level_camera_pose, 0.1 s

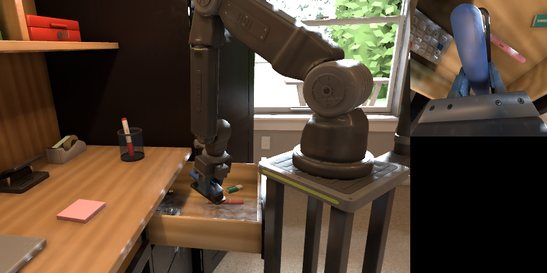R -1 393 770, -15 98 16, 79 2 62, 36. Camera 486, -1 29 96, 100 4 0
R500598443485598516579502562036

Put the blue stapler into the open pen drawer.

R498605443486598516575500566026
